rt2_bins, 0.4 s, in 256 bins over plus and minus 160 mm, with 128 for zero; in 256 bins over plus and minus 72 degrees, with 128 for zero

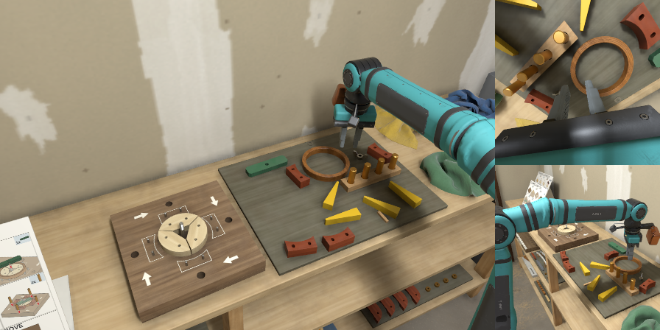R 671 139 973, 0 0 -100, 19 98 0, 28. Camera -212 538 1710, 74 -8 -67, -11 -99 -1

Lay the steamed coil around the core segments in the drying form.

0 130 126 99 128 128 128 190
